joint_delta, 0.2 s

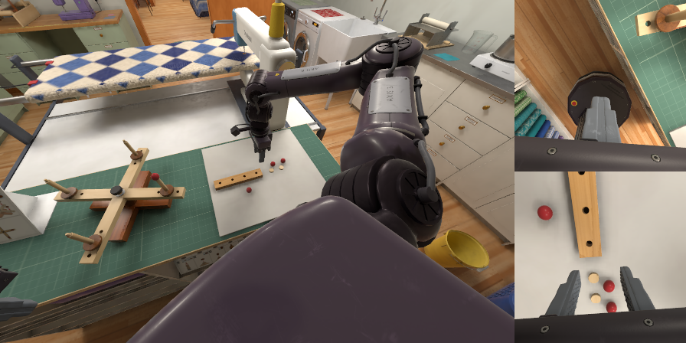R joints 114 68 -130 103 -71 5 56, 441 -382 124, 0 1 -100, 91 -41 0, 46. L joints 140 60 -128 127 -82 22 0, 384 265 263, 0 0 -100, 50 -86 0, 0. Torso joints 775. Base. Head -44 54. Camera 108 -51 657, 42 -41 -81, -69 -72 0

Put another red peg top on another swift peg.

R461574522469499467334500 L498500499500501498500500 T501 B500500500
